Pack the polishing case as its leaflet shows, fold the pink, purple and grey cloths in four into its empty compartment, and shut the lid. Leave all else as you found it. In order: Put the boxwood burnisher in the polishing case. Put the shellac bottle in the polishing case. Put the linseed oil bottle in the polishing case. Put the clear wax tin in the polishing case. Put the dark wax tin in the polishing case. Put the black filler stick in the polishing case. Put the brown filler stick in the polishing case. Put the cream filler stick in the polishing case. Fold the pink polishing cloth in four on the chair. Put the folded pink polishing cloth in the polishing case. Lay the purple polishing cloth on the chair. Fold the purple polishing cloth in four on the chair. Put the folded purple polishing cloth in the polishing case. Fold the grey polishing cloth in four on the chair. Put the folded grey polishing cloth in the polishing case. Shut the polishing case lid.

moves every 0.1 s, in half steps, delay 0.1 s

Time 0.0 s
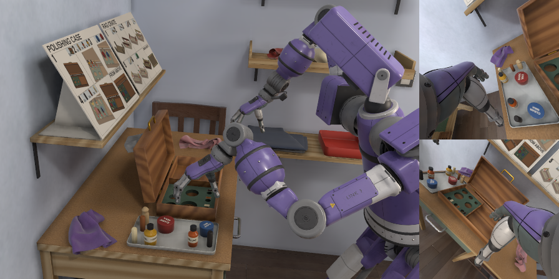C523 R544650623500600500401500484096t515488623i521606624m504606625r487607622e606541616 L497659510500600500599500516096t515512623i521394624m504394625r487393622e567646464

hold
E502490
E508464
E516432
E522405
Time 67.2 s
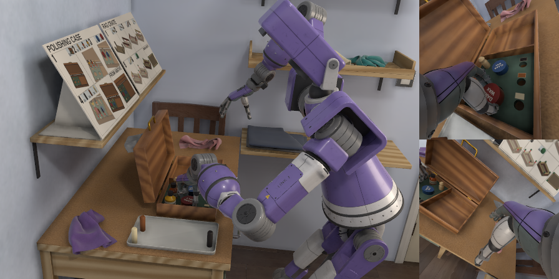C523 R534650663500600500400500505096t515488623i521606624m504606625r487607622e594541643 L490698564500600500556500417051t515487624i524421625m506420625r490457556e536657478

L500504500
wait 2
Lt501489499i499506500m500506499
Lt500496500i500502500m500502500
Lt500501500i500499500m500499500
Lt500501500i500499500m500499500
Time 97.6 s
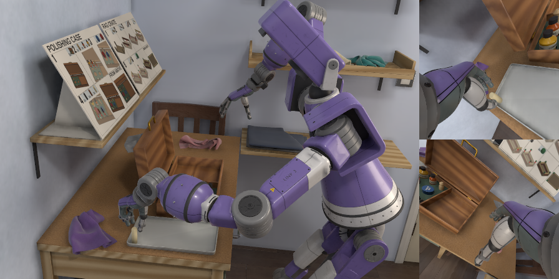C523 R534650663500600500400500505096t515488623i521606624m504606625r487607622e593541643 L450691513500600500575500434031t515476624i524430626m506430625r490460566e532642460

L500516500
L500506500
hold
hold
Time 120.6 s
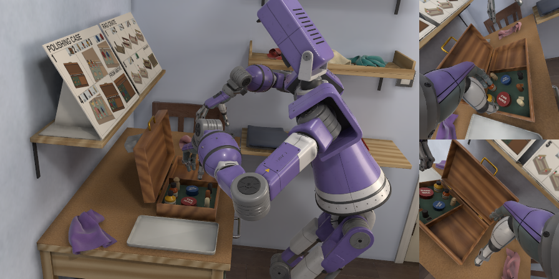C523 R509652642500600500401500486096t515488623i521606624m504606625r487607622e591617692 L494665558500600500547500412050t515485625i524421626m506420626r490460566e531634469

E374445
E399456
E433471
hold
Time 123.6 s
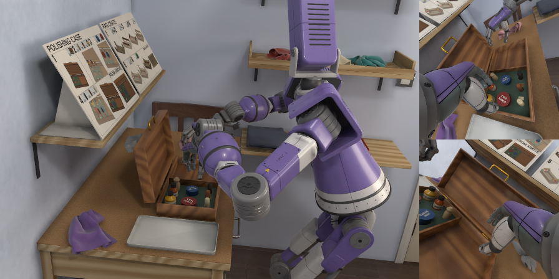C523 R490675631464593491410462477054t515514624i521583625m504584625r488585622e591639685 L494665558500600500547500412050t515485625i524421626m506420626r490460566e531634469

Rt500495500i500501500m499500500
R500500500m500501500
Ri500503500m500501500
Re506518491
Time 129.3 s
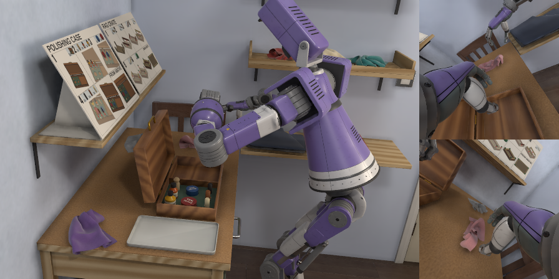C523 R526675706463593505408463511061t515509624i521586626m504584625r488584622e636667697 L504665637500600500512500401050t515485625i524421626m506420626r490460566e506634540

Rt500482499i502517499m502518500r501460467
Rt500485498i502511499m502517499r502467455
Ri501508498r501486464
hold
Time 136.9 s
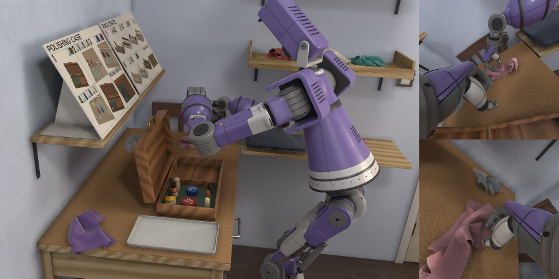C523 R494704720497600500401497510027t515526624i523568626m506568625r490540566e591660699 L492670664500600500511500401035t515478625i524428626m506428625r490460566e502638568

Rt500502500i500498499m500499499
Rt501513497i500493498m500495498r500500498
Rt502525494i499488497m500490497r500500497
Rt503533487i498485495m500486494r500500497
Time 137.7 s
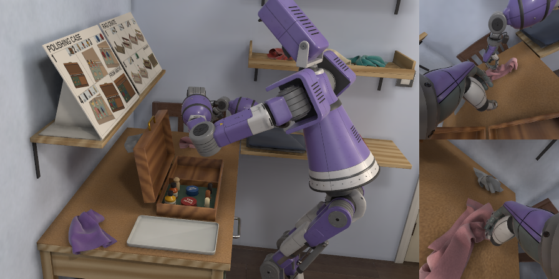C523 R494704720498600500401498510000t517547619i523559623m506557622r490540560e591660699 L492670664500600500510500401035t515478625i524428626m506428625r490460566e502638568

Rt502517492i498487496m499491497r500501497
Rm500491496r500501497
Rt502519490i498485494m500489495
Rr500501499
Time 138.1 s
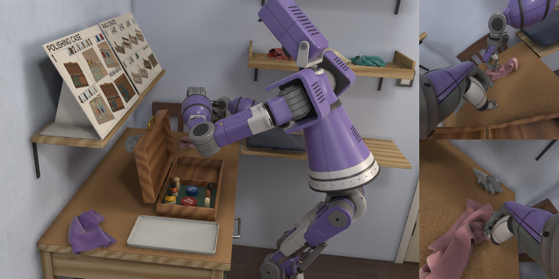C523 R494704720497600500401497510000t517547620i524557624m506555623r490541557e591660699 L492670664500600500510500401035t515478625i524428626m506428625r490460566e502638568

Rt502520490i497485494r500501499
Rm499489495r500501499
Rt502521489i496485494r500501499
R500504500i497484494m499488494
Rt503522489
Rt503522488m500488494
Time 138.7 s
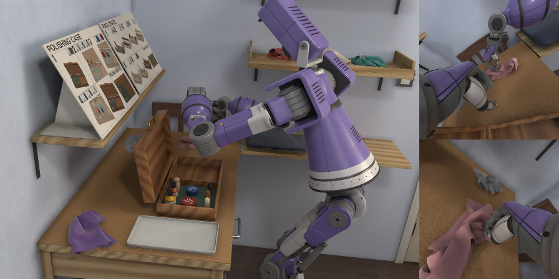C523 R494704720497600500401497510000t516547620i524557625m504554623r490543555e591660699 L492670664500600500510500401035t515478625i524428626m506428625r490460566e502639568

Ri497484493
Rt503521488i496483493m501489495
hold
Rt503522488
hold
Ri498483492m501489494
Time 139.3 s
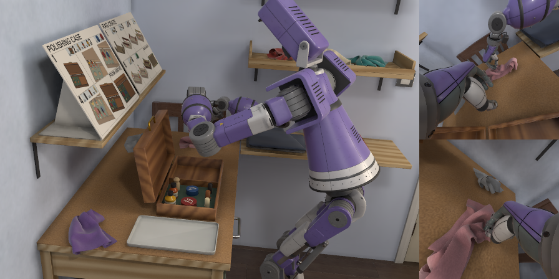C523 R494704720497600500401497510000t516549620i522557625m505552623r490543555e591660699 L492670664500600500510500401035t515478625i524428626m506428625r490460566e502638568

R501502502
R500498500t502523487i496482492
R500492500t500524487i494482493m496487493
R500486500
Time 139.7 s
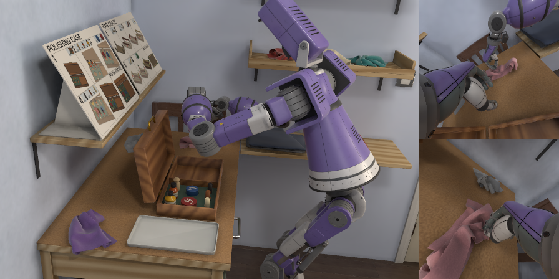C523 R494703720498600500401498510000t520549621i525557626m509553624r490543555e591659699 L492670664500600500510500401035t515478625i524428626m506428625r490460566e502639568

R501480502i495481492
R499478503t499524487i493482492m497488493
R501478504m497488493
R505478507501496502500t501522487
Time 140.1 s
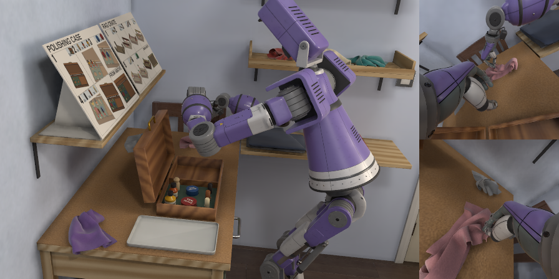C523 R494699720498600500401498510000t516560616i525549623m504543619r490543555e591659701 L492670664500600500510500401035t515478625i524428626m506428625r490460566e502638568

R506474513499490503500t503512493i495489495
R509472520499486503500t503508495m500498500
R511472524501482504500m500498499
R514470524499480506500
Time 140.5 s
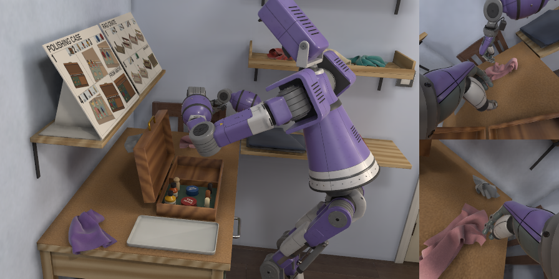C523 R496693724495600500400495500000t515563615i523546622m504541619r490543555e593656704 L492670664500600500510500401035t515478625i524428626m506428625r490460566e502638568

R513472523498482504500
R513474523498482504500
R511478519501484504500t504505497i497493497m501500501r500501499
R507486514499490503500t502498501i498497498m501503502r500501498
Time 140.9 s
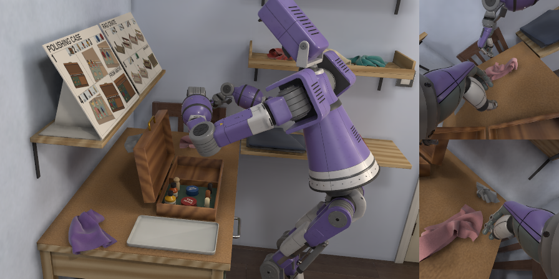C523 R499687729492600499401492486000t515563615i523546623m505542619r490543555e594653708 L492670664500600500510500401035t515478625i524428626m506428625r490460566e502638568

R503492508t500491506i500500499m501506504
R501496502500498500500t498483509i501503500m501509505r499501498
Rt497482509i501504500m500510504r500500501
Rt496482509i501503500m500509504r500499503
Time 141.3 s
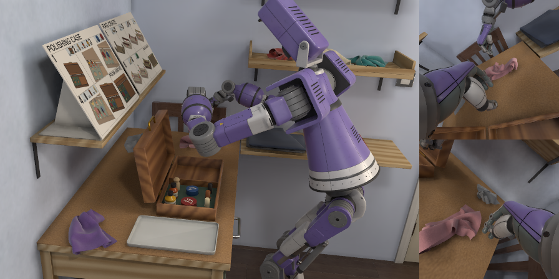C523 R500686730491600498402491484000t517562617i525549623m505544620r490544554e594652709 L492670664500600500511500401035t515478625i524428626m506428625r490460566e502638568

Rr500498505
Rm500508503r500498504
Rt496484506i501501501m500506503r500499504
Rr500499503
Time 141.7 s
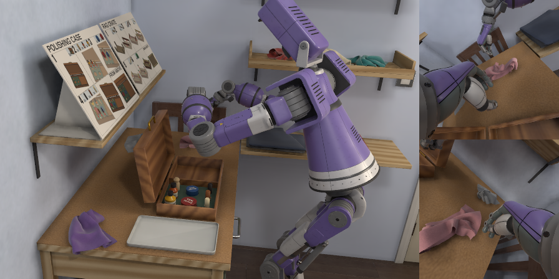C523 R500686730491600498402491484000t516561620i526550623m505546621r490542559e594652709 L492670664500600500510500401035t515478625i524428626m506428625r490460566e502638568

Rt495484505i501501501
Ri501501501r500500502
Rm499506503r500500502
Rt496489504i502500500m499506502
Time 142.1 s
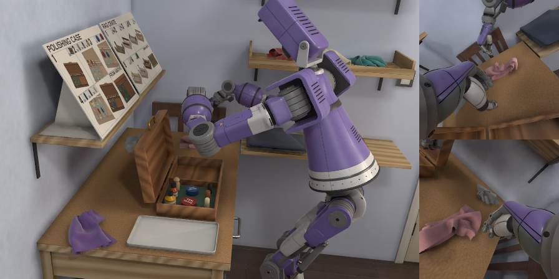C523 R500686730491600498402491484000t516558620i526550624m505546621r490541562e594652709 L492670664500600500510500401035t515478625i524428626m506428625r490460566e502638568

Rt494480506i503509502m499503499
Rt492461507i501526505m499495486r500500501
Rt490444503i495546502m500494466r500499502
Rt492446497i491543498m499499462r500499503
Rt502467496i492529495m500505472
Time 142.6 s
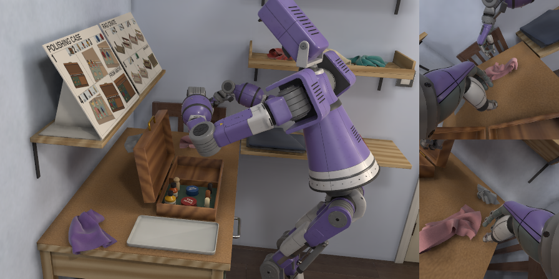C523 R500686729491600498402491484034t508513627i526586628m503540594r490540564e594652709 L492670664500600500510500401035t515478625i524428626m506428625r490460566e502638568

Rt505482496i495512497m501504488
Rt502492498i495503499m501502495
Rt502496499i496501499m501500498
Ri498501500
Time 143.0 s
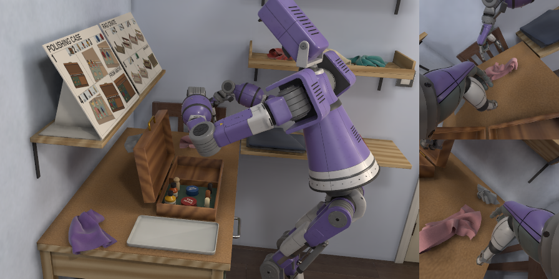C523 R500686729491600498402491484072t512488622i518605624m505545574r490540566e594652709 L492670664500600500510500401035t515478625i524428626m506428625r490460566e502638568

Ri499501500m501499500
Rt501500500
hold
Rt501500500
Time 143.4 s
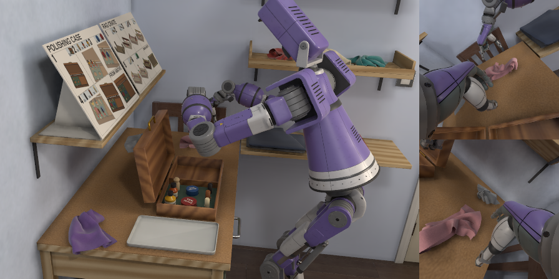C523 R500686730491600498402491484072t514488622i516606624m506544574r490540566e594652709 L492670664500600500510500401035t515478625i524428626m506428625r490460566e502638568

Rt501500501i499499500
hold
hold
R499502498t501501500
R499504498500502500500t500504501i500497501
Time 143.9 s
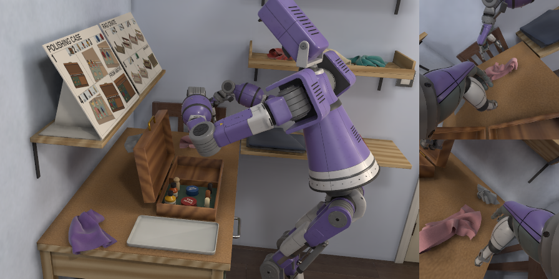C523 R499686729491600498402491484071t515488623i515605624m506544574r490540566e594652709 L492670664500600500510500401035t515478625i524428626m506428625r490460566e502638568

R499506496499506498500
R497508492501508497500t500505502i500494502
R496510491501508497500t500509502i500491502
R496510491501508497500t500504500i500496500
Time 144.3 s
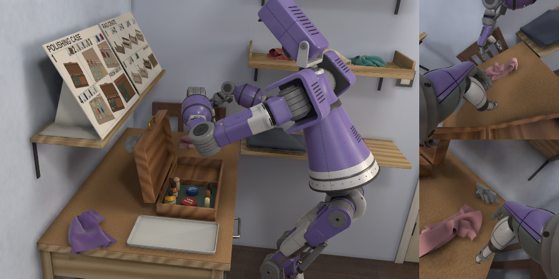C523 R499688728493600499401493489062t515494625i515598626m506544574r490540566e594653708 L492670664500600500510500401035t515478625i524428626m506428625r490460566e502638568

R497510492502508499500t500503500i500497500
R497510492502508499500t500502499i500498499
R497510492501508497500t500504500i500496500
R497510492499508498500t500504500i500496500
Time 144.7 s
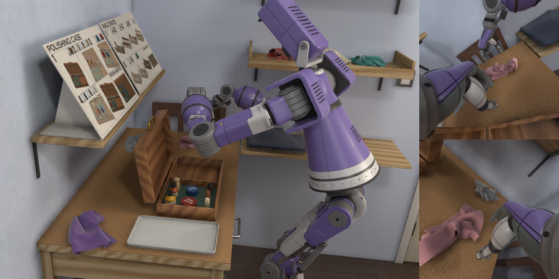C523 R498690726494600500400494495054t515499624i515593625m506544574r490540566e594655706 L492670664500600500510500401035t515478625i524428626m506428625r490460566e502638568

R496512491499508498500t500505500i500495500
R497512492501508497500i500495500
R497510492501508497500t500504500i500495500
R497510492501508497500t500504500i500495500
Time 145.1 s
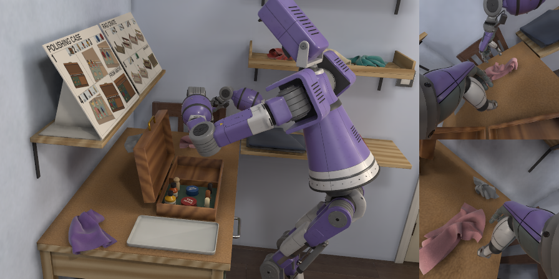C523 R498692725496600500400496502046t515504624i515587625m506544574r490540566e594656705 L492670664500600500510500401035t515478625i524428626m506428625r490460566e502638568

R496512491501508497500t500504500i500495500
R497510492501508497500t500506500i500495500
R497510495501508497500t500509500i500495500
R497512495500506500500t500504500i500495500
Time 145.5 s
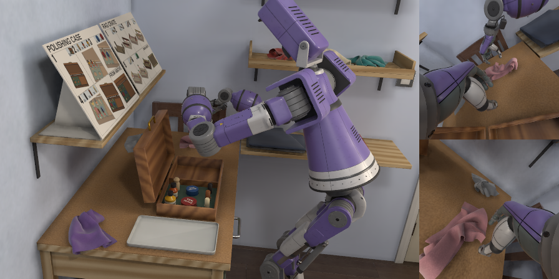C523 R497695723498600500400498508036t515511625i515581625m506544574r490540566e593657703 L492670664500600500510500401035t515478625i524428626m506428625r490460566e502638568

R498516494500504500500t500503500i500496500
R498520494t500503500
R499524496500502500500
R499526498t500505499i500494499
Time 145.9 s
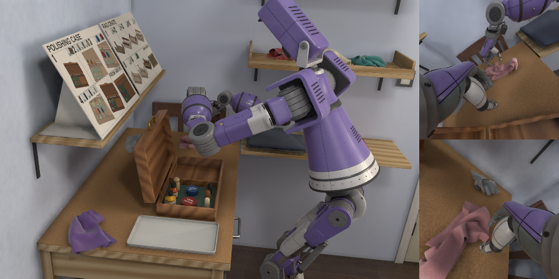C523 R496699722498600500401498510030t515515625i515577625m506544574r490540566e593658702 L492670664500600500510500401035t515478625i524428626m506428625r490460566e502638568

R500524500t501512498i501486498m501500497r500500497
R500520500t499500500i500501500m500500501r500501500
R500516500t499497501i499506501r500500501
R500510500m500500502
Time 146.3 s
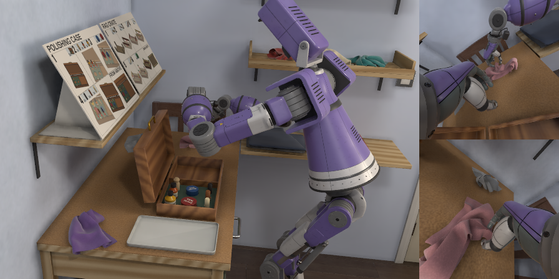C523 R496704722498600500401498510025t515519624i516574625m506544574r490540565e593659701 L492670664500600500510500401035t515478625i524428626m506428625r490460566e502638568

R500506500t500498500
R500504500
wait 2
Rt501499500
Rt501500501i500499500
hold
Rt500501500i500498500
Rt501508499i501492499m500500499r500500499
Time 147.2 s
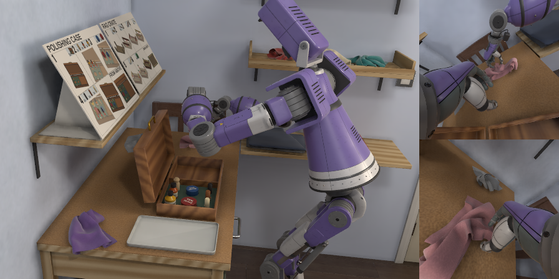C523 R496704722498600500401498510027t515517625i515576626m506544574r490540566e593659700 L492670664500600500510500401035t515478625i524428626m506428625r490460566e502639568

Rt501514498i501487498m500500497r500500497
Rt502521496i502482496m500500497
Rt500500501i499503500m500500501r500500501
Rt499492502
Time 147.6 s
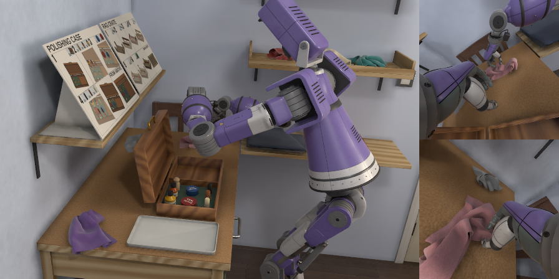C523 R496704722498600500401498510005t516532622i517560623m506544572r490540564e593660700 L492670664500600500510500401035t515478625i524428626m506428625r490460566e502639568

Rt499488502i499510502
Rt499490501
Rt500494501i500499501
hold
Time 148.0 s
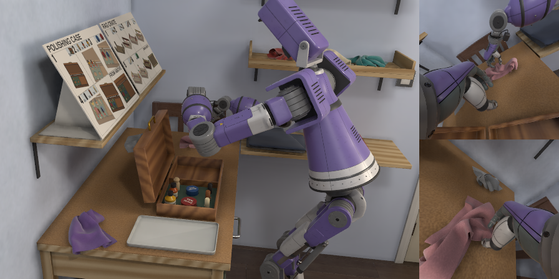C523 R496704722498600500401498510019t515523624i515571626m506544574r490540566e593659700 L492670664500600500510500401035t515478625i524428626m506428625r490460566e502638568

Rt500501500i500497500
Rt500505499i500496499
Rt501511498i501491498m500500498r500501498
Rt501517496i502486496m500500497r500500497
Rt501520494i502484495m500500497r500500497
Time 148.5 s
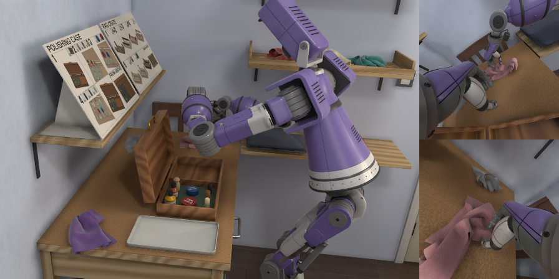C523 R497704722498600500401498510009t516529623i516564624m506544573r490541565e593660700 L492670664500600500510500401035t515478625i524428626m506428625r490460566e502639568

Rt501514496i501488496m500500497r500500497
Rt501508498i501493498m500500497r500500497
Rt501509498i501492498m500500497r500500497
Rt501509497i501491497m500500497r500501497
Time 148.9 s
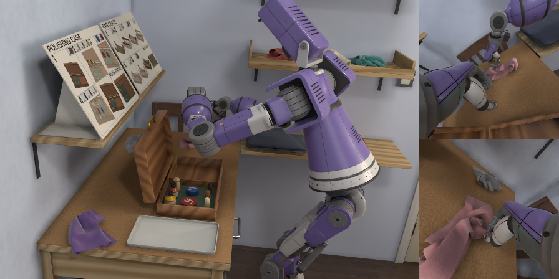C523 R496704722498600500401498510000t516540621i517556622m507544569r490540561e593660700 L492670664500600500510500401035t515478625i524428626m506428625r490460566e502638568

Rt501510496i502489496m500500497r500501497
Rt501511496i502488496m500500497
Rm500500497r500501498
Rt501512496
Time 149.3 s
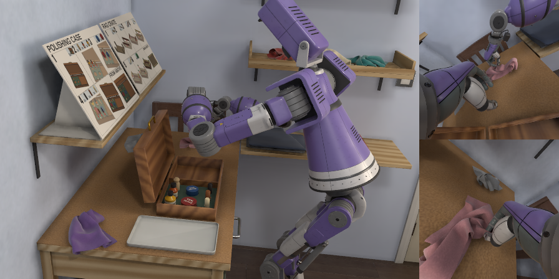C523 R496704722498600500401498510000t516540622i517555623m507544565r490541557e593660700 L492670664500600500510500401035t515478625i524428626m506428625r490460566e502638568

Ri502488495m500501498r500501499
Rt501513495i502487495r500501499
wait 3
Rt501514495
hold
hold
Ri502486495
hold
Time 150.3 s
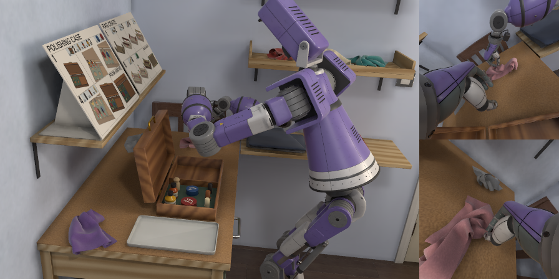C523 R496704722498600500401498510000t516540623i517555624m507545562r490543556e593660700 L492670664500600500510500401035t515478625i524428626m506428625r490460566e502638568

hold
Rt502515494i503485494
hold
R501500502
R500498500t501515494
R500492500
R500488500
R500484500
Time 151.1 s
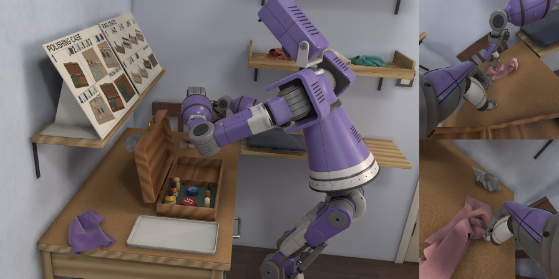C523 R497703722498600500401498510000t516540623i518555624m507545562r490543556e593659701 L492670664500600500510500401035t515478625i524428626m506428625r490460566e502639568

R500484500
R498484501
R499484503
R501484502500498500500
